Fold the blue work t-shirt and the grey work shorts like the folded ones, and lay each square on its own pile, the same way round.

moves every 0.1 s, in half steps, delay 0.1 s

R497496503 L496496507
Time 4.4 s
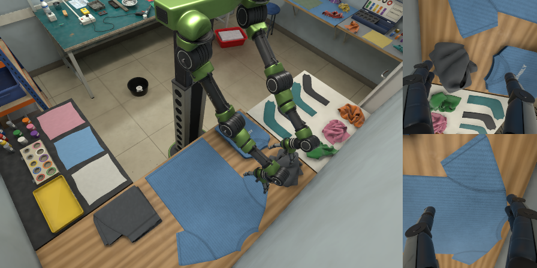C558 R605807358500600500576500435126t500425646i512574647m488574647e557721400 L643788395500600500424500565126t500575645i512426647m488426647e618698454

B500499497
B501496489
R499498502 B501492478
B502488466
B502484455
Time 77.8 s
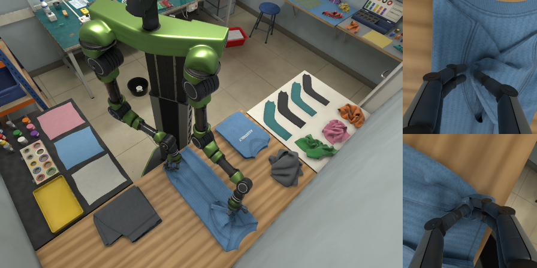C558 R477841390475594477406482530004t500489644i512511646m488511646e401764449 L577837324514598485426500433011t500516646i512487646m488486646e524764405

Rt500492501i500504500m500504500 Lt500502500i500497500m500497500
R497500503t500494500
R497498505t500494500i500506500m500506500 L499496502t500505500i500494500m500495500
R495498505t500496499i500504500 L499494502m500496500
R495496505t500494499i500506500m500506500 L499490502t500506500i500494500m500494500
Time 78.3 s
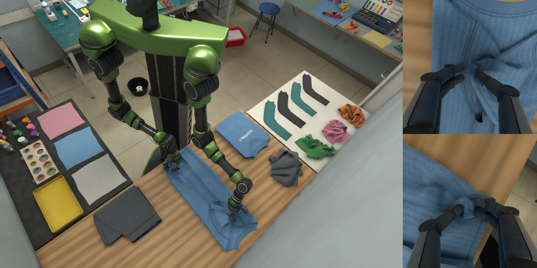C558 R477841391475594477406482530021t500479646i512517647m488517646e401764450 L577837324514598485426500433017t500518646i512483646m488483647e524764406

R495494505t500497500 L499488502
R495490505t500497500i500505500m500506500 L498486501t500505500i500495500m500494500
R497486505 L498482501i500496500m500496500
R497480505t500496500i500505500m500505500 L498476501t500505500i500495500m500495500
R499474502t500497500 L499470502
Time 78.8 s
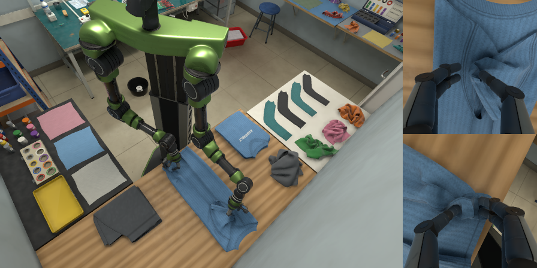C558 R476839391475594477406482530033t500474645i512524647m488524647e400764450 L577835324514598485426500433032t500526646i512476647m488475647e524764406

R497466503t500496500i500505500m500504500 L499464502t500504500i500495500m500496500
R499460502m500503500 L501458502i500497500
R499454502t500497500i500503500m500503500 L501454502t500503500i500497500m500497500
R499454502 L499452502
R499456502 L499456502
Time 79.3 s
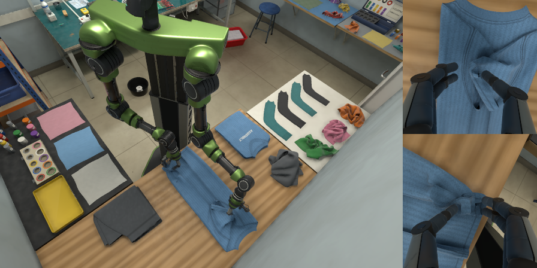C558 R476832392475594477406482530044t500469645i512530647m488529647e399764451 L577827324514598485426500433043t500531646i512470647m488470647e523764407

R498462501 L499460502
R500470500 L499470502
R498478501 L498478501
R499486502 L498486501
hold
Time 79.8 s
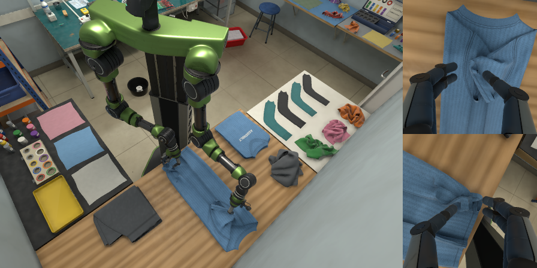C558 R476825392475594477406482530046t500468645i512531647m488530647e398764451 L577820324514598485426500433045t500532646i512469647m488469647e522764407

hold
L501496502
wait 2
R498498501500498500500 L499498502499502498500
R497498497 L498498501
R493496491499496502500 L496498499499506496500
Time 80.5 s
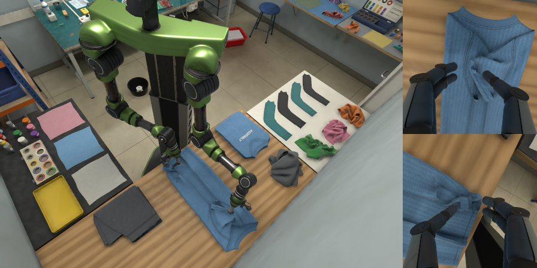C558 R476824392475594477406482530046t500468645i512531647m488530647e398764451 L577819324514598485426500433045t500532646i512469647m488469647e523764407

R488496489495496505500 L495498497498508494500
R485494484493492506500 L495498495497512490500
R481494478491492507500 L494498493497514488500
R477492471490488509500 L493496491496518485500
R474490468488488510500 L491496490495522483500
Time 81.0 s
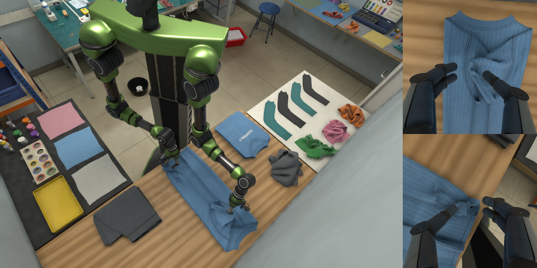C558 R474823388473592473406480527046t500468645i512531647m488530647e398764452 L576819323518597482422503438045t500532646i512469647m488469647e522764407

R469486463487484512500 L490496486495526481500
R466484460485484515500 L487494485494530479500
R462482455484482517500 L484492482495534476500
R460480453483480520500 L482492480495536474500
R457480452483478520500 L479490479493538475500
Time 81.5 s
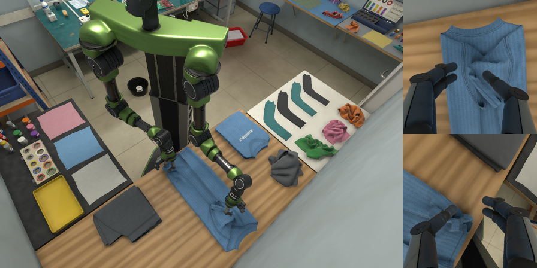C558 R467820380468587462406473519046t500468645i512531647m488530647e397764453 L574818319527593474412513454045t500532646i512469647m488469647e520764409

R457478452483478521500 L477490479492538473500
R458476454483478521500 L475488478492540473500
R458476456483478521500m500501500 L473488479492540473500
R459476458483478521500 L471486477493540475500
R461476457484478523500 L469488480493540475500
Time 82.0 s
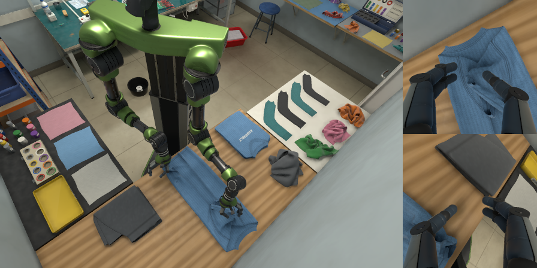C558 R458815369463576446409460507046t500468645i512531647m488531647e397763456 L570816314535585460407529479045t500532646i512469647m488469647e518764411

R462474461486478523500 L467488478493540475500
R462474463486478523500 L465486481493542475500
R463474465486478523500 L463484479493542477500
R465474464486478525500 L460486482493542477500
R468474468488476524500 L458488483493542477500
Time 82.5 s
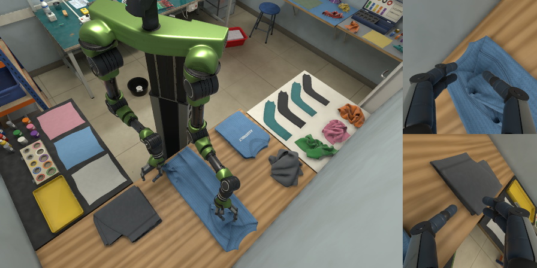C558 R450810360461563433416446498046t500468645i512531647m488531647e396763459 L563813309536575445411546505045t500532646i512469647m488469647e516765414

R468474470488476524500 L456488484493542477500
R469474471488476524500 L454486484493542477500
R470474473489478526500 L452486487493542477500
R472474475491478526500 L449486488493542477500
R475476478491478526500i500501500 L447486490494542479500i500499500m500499500
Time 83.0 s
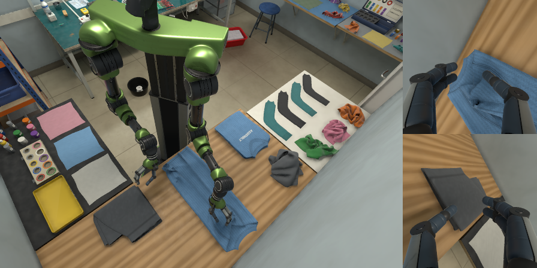C558 R443804352464550421429431489046t500468645i512531647m488531647e396762461 L553811304529567431426561528045t500532646i512469647m488469647e514765417

R476476480491476526500 L445488491494542479500
R476478482493476525500 L446488493496544478500
R478478481493476527500 L445490495496544478500
R479478483493476527500 L441490498496544478500
R482480487493476527500 L440490501494544479500
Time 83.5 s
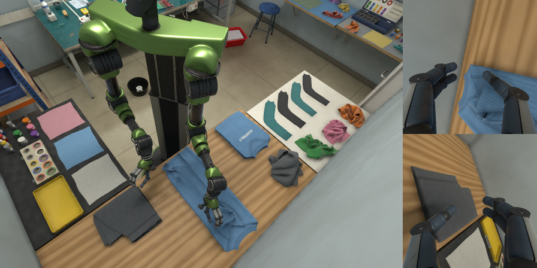C558 R438799347470539413446418482046t500468645i512531647m488531647e396762464 L541808302515560421449573546046t500532646i512469647m488469647e514764419

R484480488495476526500 L440490502495544481500
R487482489495476526500 L441490504495544481500
R487482491495476526500 L440492507496542480500
R488484493495474526500 L438494509496544480500
R490484495495474526500 L437494512496544480500
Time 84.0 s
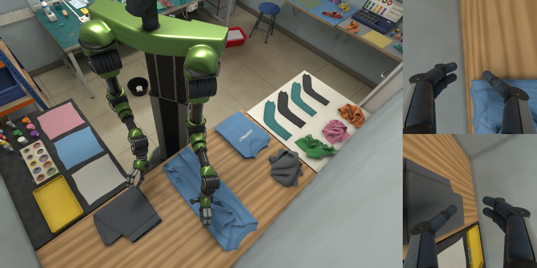C558 R434795344480531407467408477046t500468645i512531647m488531647e397761467 L528806302498556417477581555046t500532646i512469647m488468647e513764423

R493486496498474528500 L437494514495544481500
R493488498498474528500 L438494516495544481500
R496488499498474528500 L438496518496544480500
R496490501499474527500t500499500m500501500 L438498522496544480500t500501500
R499490502499474527500 L438498524496544480500
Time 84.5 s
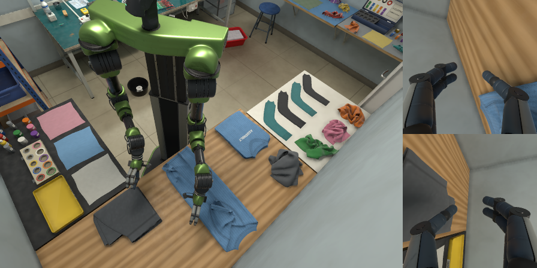C558 R433792343493526404491404475046t500468645i512531647m488531647e397761469 L514805305479555419507584554046t500532646i512469647m488468647e514764426

R499492502499472527500 L439498526497544482500
R500494506499472527500 L441498527497544482500
R502496508499472527500 L442500531497544482500
R503498510501472527500 L443500533497544482500
R505498509501472527500 L443500535497544482500
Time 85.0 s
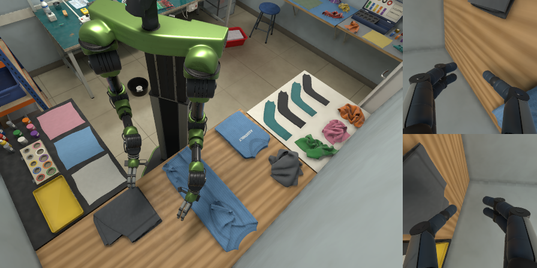C558 R433791343507526404516404475047t500467645i512531647m488532647e398760472 L501805311462557427536582545047t500533646i512469647m488468647e515763430

R505498511502472529500 L446500536497544482500
R506500513502470529500 L446500538497544482500
R506502515502470529500 L449500540496544480500
R507504517501470527500 L449502541496544480500
R507504519503470526500 L452502543497544482500
